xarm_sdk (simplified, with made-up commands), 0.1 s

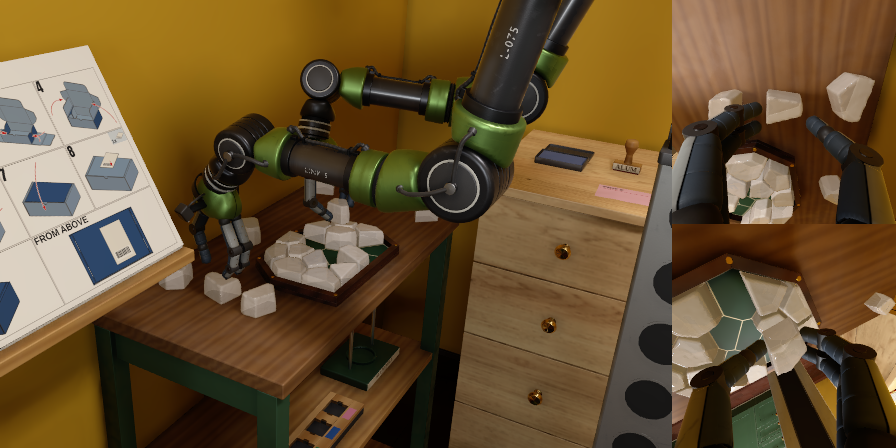R 488 -56 91, -27 -25 -93, -23 -92 31, 34, tips 0 -26 145, 12 25 147, -12 24 147. L 564 209 66, 0 0 -100, 98 -20 0, 49, tips 0 34 146, 12 -32 147, -12 -32 147. Base. Camera -119 1072 641, 43 -80 -42, -87 -49 4
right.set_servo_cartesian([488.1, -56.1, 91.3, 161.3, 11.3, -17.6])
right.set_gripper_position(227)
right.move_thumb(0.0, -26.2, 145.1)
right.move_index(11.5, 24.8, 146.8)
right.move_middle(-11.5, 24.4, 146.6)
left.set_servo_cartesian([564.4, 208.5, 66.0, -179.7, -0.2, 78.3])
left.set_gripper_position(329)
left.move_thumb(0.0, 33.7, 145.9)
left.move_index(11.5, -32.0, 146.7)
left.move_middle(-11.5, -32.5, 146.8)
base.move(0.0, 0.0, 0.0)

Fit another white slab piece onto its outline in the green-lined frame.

right.set_servo_cartesian([452.7, -46.5, 87.7, 161.3, 11.4, -46.1])
right.set_gripper_position(130)
right.move_thumb(0.0, -17.3, 142.7)
right.move_index(11.5, 16.1, 144.8)
right.move_middle(-11.5, 17.5, 144.4)
left.set_gripper_position(327)
left.move_thumb(0.0, 33.6, 146.0)
left.move_index(11.5, -31.5, 146.7)
left.move_middle(-11.5, -32.3, 146.9)
base.move(0.2, 0.0, 0.0)
